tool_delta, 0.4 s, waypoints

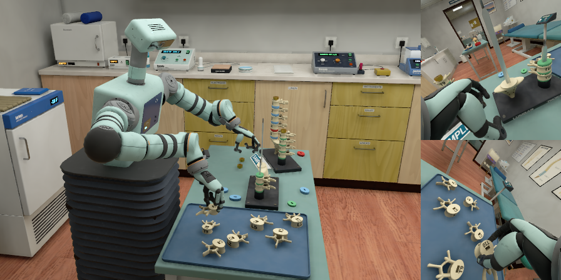R 2 615 1028, -1 100 0, 71 0 -71, 18, tips 13 18 104, 12 60 105, 5 37 55. L 137 610 1417, -1 93 -37, -100 0 4, 26, tips 13 -13 91, 14 -66 92, 5 -37 62. Base. Camera 724, 0 36 93, 100 1 0

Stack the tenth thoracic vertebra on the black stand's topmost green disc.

R580503456499501441485t501518495i502483495m500501498 L441486476493488519501t500500500i501500500m500500500 B500500500
